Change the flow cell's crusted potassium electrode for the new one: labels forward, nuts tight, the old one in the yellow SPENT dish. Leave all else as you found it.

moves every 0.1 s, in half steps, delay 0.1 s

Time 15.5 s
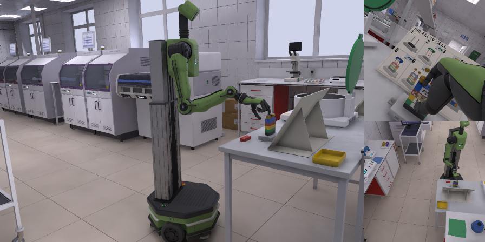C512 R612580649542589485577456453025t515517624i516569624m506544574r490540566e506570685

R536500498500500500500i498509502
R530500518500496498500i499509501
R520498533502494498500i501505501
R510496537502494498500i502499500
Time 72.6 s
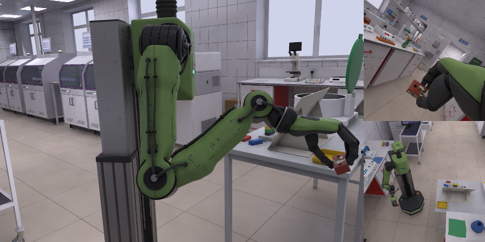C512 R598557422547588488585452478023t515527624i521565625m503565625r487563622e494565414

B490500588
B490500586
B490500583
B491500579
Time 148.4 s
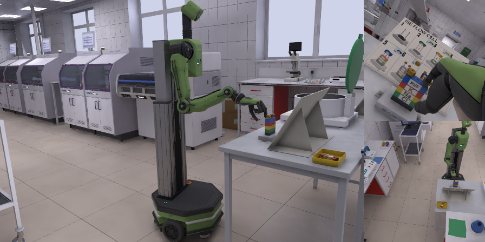C512 R607580645539590479573456448024t515517625i515568625m506543574r490540566e505570693

R506500468500504502500i499508500
R483500472i499507501
R470498478498506500500i498504500
R463498486
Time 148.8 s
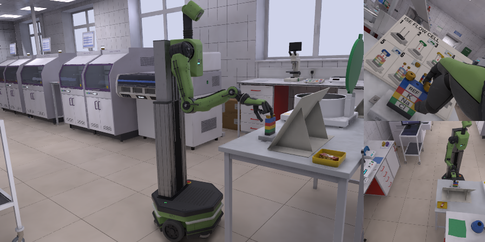C512 R611580641538590478573457447029t515517625i516579625m506543574r490540566e509569690

R462498501
R466500518500500500500i500492500
R488500531500496500500i501491500
R514500536502494500500i501491500
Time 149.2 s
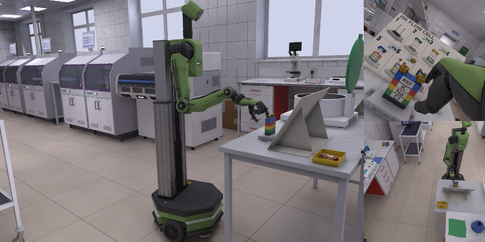C512 R604580640538590478572456446031t515517625i514582625m506543574r490540566e502569689

R533500528502494498500i502496500
R545502515
R541500493i500504501
R527500475500502500500i500508502
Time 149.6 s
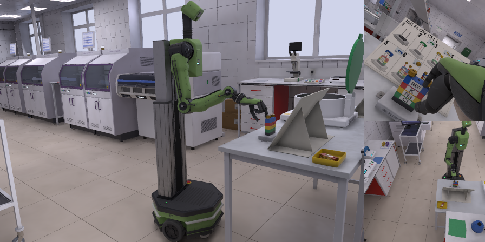C512 R608580645539590480573456448024t515517625i516568624m506543574r490540566e506570693

R506500468500504502500i499510501
R485502470498504502500i498509501
R473500477498504502500i498505500
R463498486498504500500
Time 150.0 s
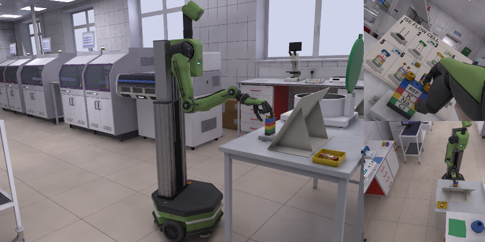C512 R610580640538590478573456447030t515517625i516581626m506543574r490540566e508569689

R458498501i499496499
R457500519i499493499
R480500536502498500500i500491499
R507500541502494498500i501495500
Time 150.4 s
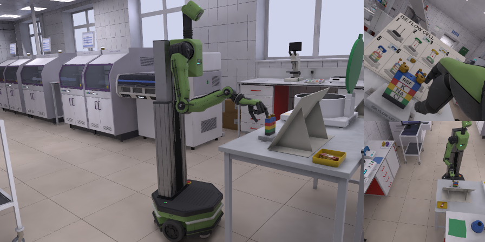C512 R602580641538590477572456446029t515517625i514579625m506543574r490540566e500570690

R537500529502494498500i501498500
R549500508
R544500485
R526502471500502502500i499502501
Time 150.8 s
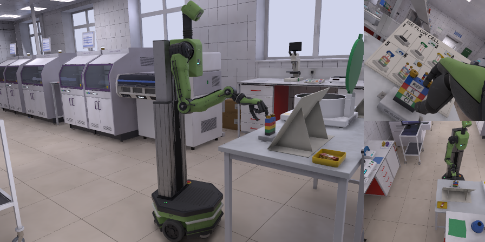C512 R609580646539590480574456448027t515517625i515574625m506543574r490540566e508570693

R502502468500504502500i499504501
R483500472498504502500
R470500478498504500500i499501500
R463498486498504500500i499497499
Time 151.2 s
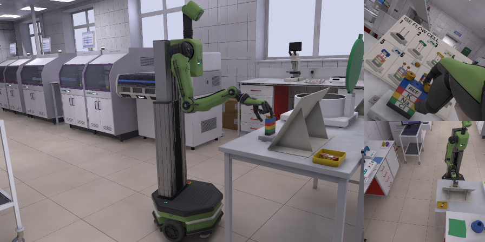C512 R611580641538590478573457447030t515517625i516580626m506543574r490540566e509569690

R457498503
R459500519i500492499
R480500536502498500500i501491500
R505498543502494498500
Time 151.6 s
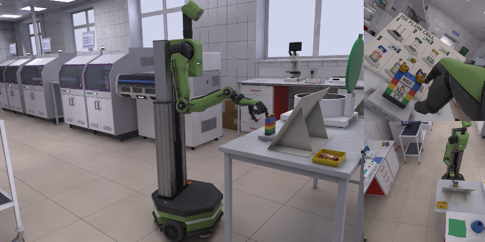C512 R602580641538590477572456446029t515517625i514577625m506543574r490540566e501570690

R533500528502494498500i500499500
R549502508i500501500
R544500485
R528500469500502500500i500505501
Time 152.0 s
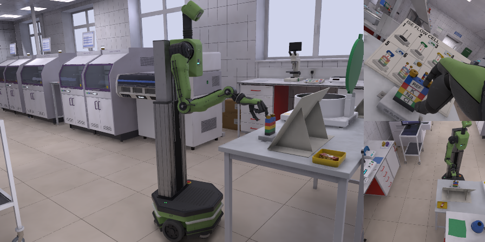C512 R608580646539590480574456448026t515517625i515572625m506543574r490540566e506570694

R512500463498504502500
R502500464498504502500i499503500
R497500477
hold
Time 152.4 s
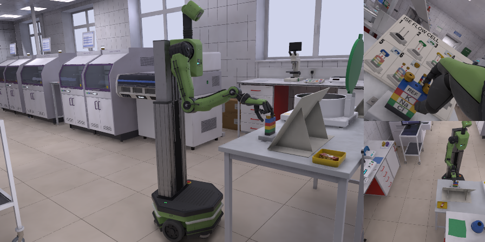C512 R612580639538590478573457447028t515517625i515577626m506543574r490540566e511568689

Ri500499500
hold
R498500500
R492500503
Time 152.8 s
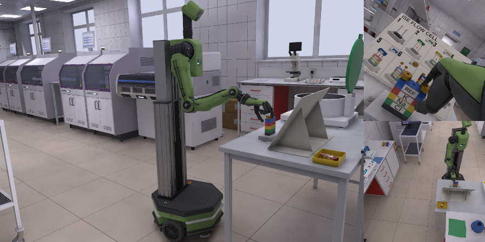C512 R612580638538590478573456447028t515517625i515576625m506543574r490540566e510568689

R481500508
R473500503500502500500
R468500498
R461500507500502500500
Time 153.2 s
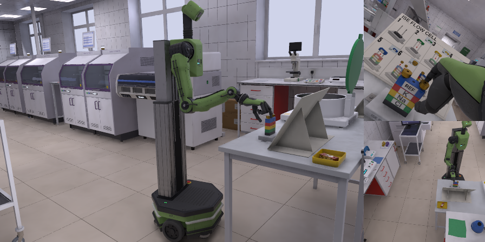C512 R608580639538590477572456446031t515517625i515582626m506543574r490540566e506569688

R461500522i501492500
R480498536502496498500i501491499
R507498543502494498500i501496500
R537502529502494498500i500501500
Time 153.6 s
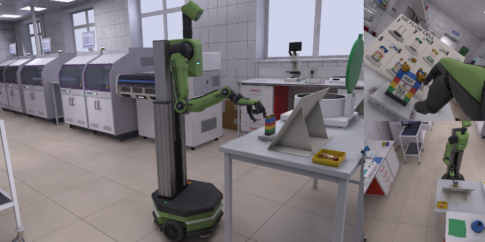C512 R602580642538590478572456446027t515517625i515575625m506543574r490540566e500570690

R551502508
R544500485
R526500471500502502500
R502500470500504502500
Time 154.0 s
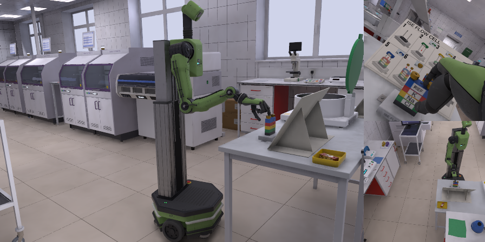C512 R611580645540590480573456448027t515517625i515575625m506543574r490540566e508570693

R483500474498504502500i499501500
R470500478498504502500
R463498486498504500500
R457498503i499494499
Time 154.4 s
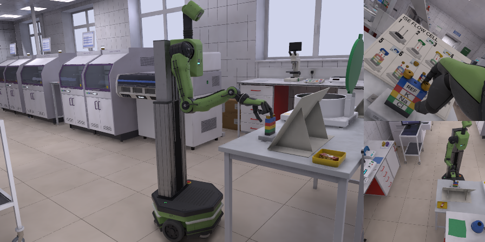C512 R609580639538590478572457447031t515517625i515583626m506543574r490540566e506569689

R457498521500500500500i500491499
R478498536502498500500i501491500
R507500541502494498500i501496500
R537502529502494498500i501500500
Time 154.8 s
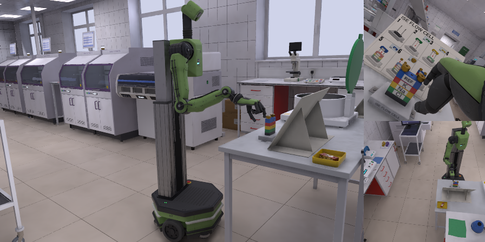C512 R602580644538590479573457447027t515517625i515575625m506543574r490540566e501570692

R549502508i500501500
R542500487i500502500
R526500471500502500500
R502500468498504500500
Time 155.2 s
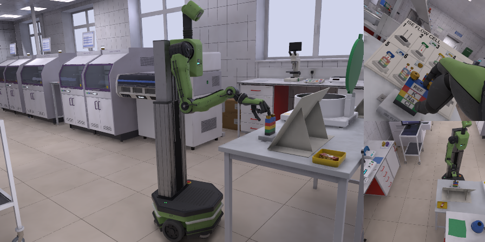C512 R610580645539590480574457448027t515517625i516573625m506543574r490540566e508570693

R483500472498504502500
R470500480498504502500
R465498488500504502500
R457498503i499493500
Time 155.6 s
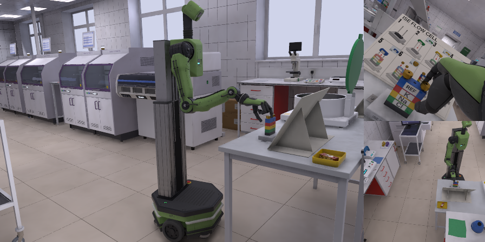C512 R610580639538590478573456447031t515517625i515582625m506543574r490540566e508569689

R457500521500500500500i499491500
R477500538500496498500i501491500
R507500543502494498500i501496500
R535500528502494498500i501500500
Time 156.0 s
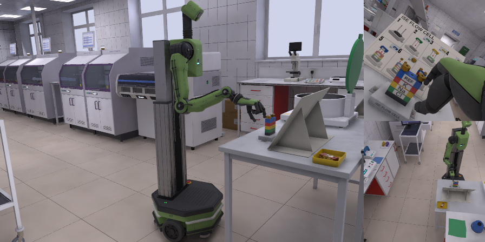C512 R602580644538590478573456447027t515517625i515575625m506543574r490540566e501570692

R551500508
R544500485i500501500
R526500469500502500500
R510500465500504502500
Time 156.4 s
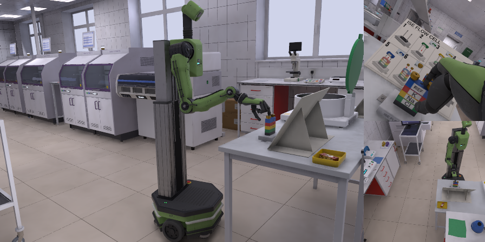C512 R611580644539590480573456448028t515517625i515575625m506543574r490540566e510569692

R502500468498504502500i499501500
R497500477
hold
hold
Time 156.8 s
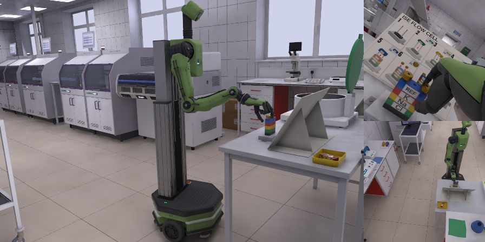C512 R612580639538590478573457447028t515517625i515576625m506543574r490540566e510568689

R500498500
hold
hold
R504496500499498512500t500503500i500498500
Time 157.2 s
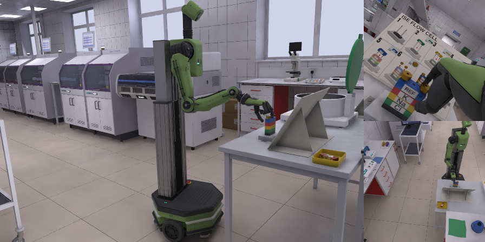C512 R612580638538590478573456447028t515517625i515576625m506543574r490540566e510568689

R506494501497494524500t501510498i501491499m500500499r500500499
R510492499496492530500t500504500i500496500m500501500r500500501
R508494499496490530500t501508499i501492499m500500499r499500500
R506494499498490530500t501517496i502483496m500500497r500500498
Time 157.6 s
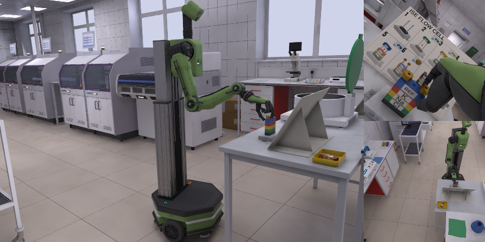C512 R613579638524594477581468451019t515523624i515571625m506544574r490540566e516566688

R506494499498488530500t502525493i503476493r500500497
R508494501499488528500t499494501i499504501m500500502r500500501
R508492501501486528500t499492501i499507501m500500502
R506492499501486528500t498491501i499508501m500500502
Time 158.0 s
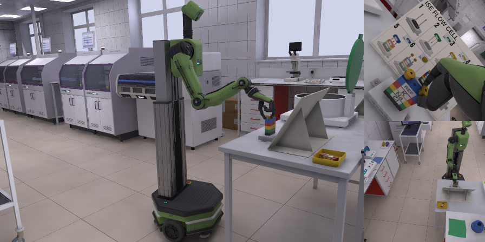C512 R613578638505597477590486459013t516527624i515567625m506543573r490540565e526563686

R506494499501488526500t499502501i500497501m500500501
R504496498504496515500t500506500i500492500
R502496498505504505500t500507500i500493500
R498498500506508499500t500506500i500494500
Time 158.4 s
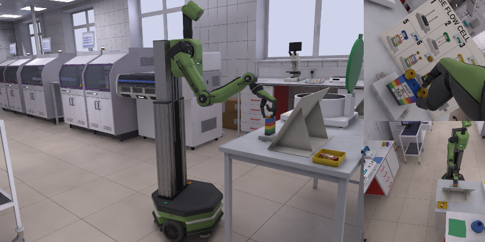C512 R614577638492597479593500464013t515527625i515566626m506543574r490540566e534558683

R498500500506510497500t500505499i500495499
R500500498511518493500t501514496i502486495m500501498r500500498
R500500496515526492500t503522492i504477491m500500497r500500497
R498498496515528490500t503520493i503480492m500500497
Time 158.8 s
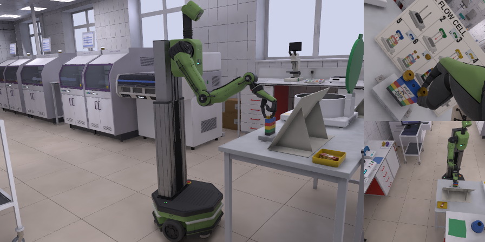C512 R614577638493599486589500454009t514529624i515563625m506544573r490540565e534557683

R498498496515530490500t505522492i504479492m500500497r500500497
R498498496515530490500t504523491i504478491m500500497r500500497
R496498498516530488500t505525491i504477491m500500497
R496498498514528486500i503476490m500500497r500501497
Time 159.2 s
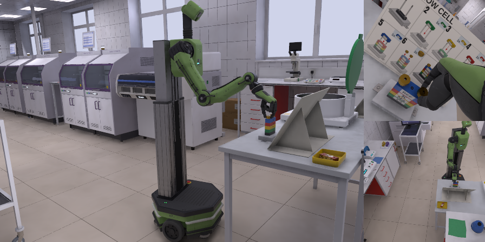C512 R614577637499600499577500436008t513530624i516562625m506544569r490540561e534557681

R496498498514528486500t506526491m500500497
R496498498514528486500t506525491m500500497r500501497
R496500498514530484500t506524491i504478491m500500497
R494500497512530481500t506523492i504479492r500501498
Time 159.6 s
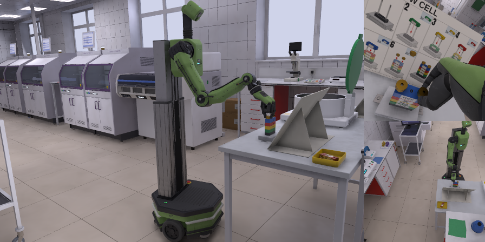C512 R614577637513599509560500420008t513530624i515562625m507544565r490542557e531558681

R494498499512528481500t506522492m500501498
R496500500510522483500i503480492r500501499
R496500500508518487500t507521493
R496500500506516487500
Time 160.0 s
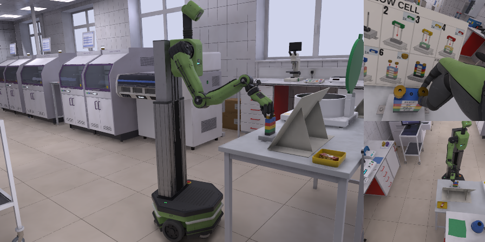C512 R613577637525596513546500411009t512530624i516563625m507545563r490543556e528560682

R496500500505514489500t506516495i503485495
R498498500503508492500t502506499i501495499
R500496500500502498500t500499500i500501500
R502490500495490509500t500498500i500502500
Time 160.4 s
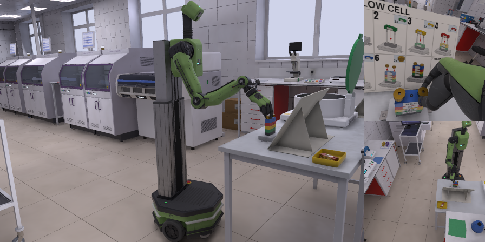C512 R613577637533593514539500408010t512529624i516564625m507545563r490543556e525561682

R504484500490478519500t500497500i500503500
R504482502487474521500t500496500i500503500
R505486505487472521500t501492500i499508500m500499505r500498504
R511488509488470519500t502493500m500499506r500499505
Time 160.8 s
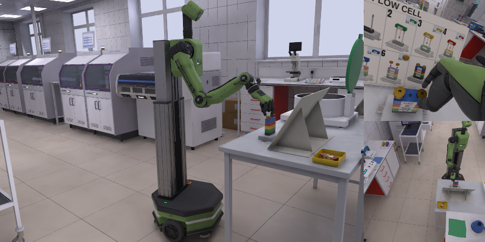C512 R613574637520597511553499415016t512525624i516568626m507545563r490543556e529559681

R518490516490468517500t502498500i499503500m500500506r500499505
R525492527490466513500m500500506r500499506
R532498538491466509500t501501500m500500505
R532502538491466509500m500499503r500499503
